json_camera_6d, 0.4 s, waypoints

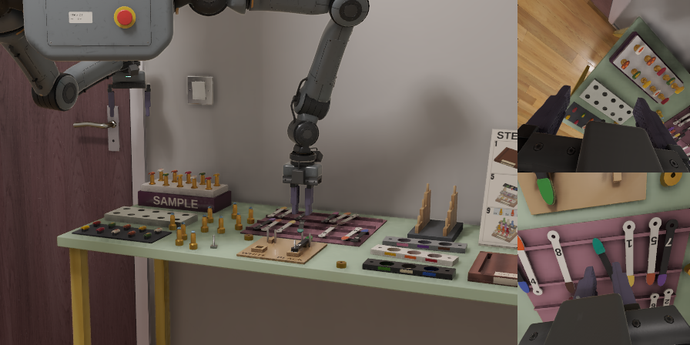R 115 99 2226, -1 98 19, -95 -7 32, 26. L -384 -179 2493, 0 98 19, 99 -2 12, 94. Base. Camera 582, 0 -98 -19
{"right": {"position": [0.115, 0.099, 2.226], "rotation": [-0.327, 0.179, -0.928, -0.945, -0.068, 0.320], "gripper": 0.026}, "left": {"position": [-0.384, -0.179, 2.493], "rotation": [-0.126, -0.190, 0.974, 0.992, -0.022, 0.124], "gripper": 0.094}, "base": [0.000, 0.000, 0.000]}

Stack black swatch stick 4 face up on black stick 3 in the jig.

{"right": {"position": [0.115, 0.117, 2.247], "rotation": [-0.108, 0.188, -0.976, -0.994, -0.026, 0.105], "gripper": 0.026}, "left": {"position": [-0.384, -0.179, 2.493], "rotation": [-0.126, -0.189, 0.974, 0.992, -0.023, 0.124], "gripper": 0.094}, "base": [0.000, 0.000, -0.001]}
